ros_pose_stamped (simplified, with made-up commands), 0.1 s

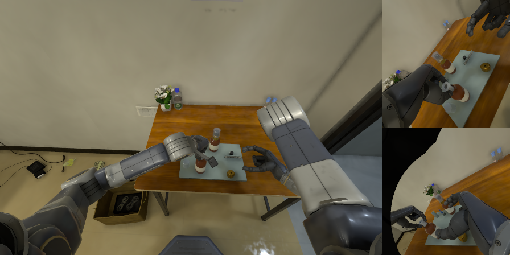R 428 -204 173, 17 95 -26, 98 -18 0, 68, tips 15 5 124, 24 88 126, 6 89 125, -10 40 66, -21 39 60. L 457 -28 138, 4 -3 -100, -87 50 -5, 4, tips 15 -35 124, 15 -62 125, 7 -45 63, -10 -43 56, -22 -42 51. Base. Camera 113 2 693, 67 2 -74, 3 -100 0
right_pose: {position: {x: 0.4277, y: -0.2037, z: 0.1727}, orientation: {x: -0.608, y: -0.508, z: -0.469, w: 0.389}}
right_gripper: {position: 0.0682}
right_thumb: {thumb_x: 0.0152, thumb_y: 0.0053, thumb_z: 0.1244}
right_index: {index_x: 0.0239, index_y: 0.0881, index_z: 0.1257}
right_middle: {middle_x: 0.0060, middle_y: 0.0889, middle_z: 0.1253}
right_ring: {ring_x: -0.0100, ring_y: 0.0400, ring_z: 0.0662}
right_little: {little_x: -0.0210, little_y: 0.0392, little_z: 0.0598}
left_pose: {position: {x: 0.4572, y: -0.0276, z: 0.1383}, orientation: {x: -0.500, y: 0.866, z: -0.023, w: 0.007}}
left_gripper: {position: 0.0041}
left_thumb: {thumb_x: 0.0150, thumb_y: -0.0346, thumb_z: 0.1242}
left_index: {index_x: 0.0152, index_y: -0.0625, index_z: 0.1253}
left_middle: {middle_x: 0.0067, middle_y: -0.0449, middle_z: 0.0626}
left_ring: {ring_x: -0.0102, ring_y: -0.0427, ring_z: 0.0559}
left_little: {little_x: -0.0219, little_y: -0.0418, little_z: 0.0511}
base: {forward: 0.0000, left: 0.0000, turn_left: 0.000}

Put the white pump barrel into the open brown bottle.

right_pose: {position: {x: 0.4276, y: -0.2036, z: 0.1728}, orientation: {x: -0.608, y: -0.508, z: -0.469, w: 0.389}}
right_gripper: {position: 0.0685}
right_thumb: {thumb_x: 0.0153, thumb_y: 0.0048, thumb_z: 0.1243}
right_index: {index_x: 0.0238, index_y: 0.0876, index_z: 0.1256}
right_middle: {middle_x: 0.0060, middle_y: 0.0887, middle_z: 0.1253}
right_ring: {ring_x: -0.0102, ring_y: 0.0401, ring_z: 0.0661}
right_little: {little_x: -0.0212, little_y: 0.0384, little_z: 0.0600}
left_pose: {position: {x: 0.4570, y: -0.0282, z: 0.1340}, orientation: {x: -0.500, y: 0.866, z: -0.022, w: 0.007}}
left_gripper: {position: 0.0072}
left_thumb: {thumb_x: 0.0150, thumb_y: -0.0321, thumb_z: 0.1242}
left_index: {index_x: 0.0153, index_y: -0.0650, index_z: 0.1253}
left_middle: {middle_x: 0.0067, middle_y: -0.0450, middle_z: 0.0625}
left_ring: {ring_x: -0.0106, ring_y: -0.0422, ring_z: 0.0564}
left_little: {little_x: -0.0214, little_y: -0.0414, little_z: 0.0514}
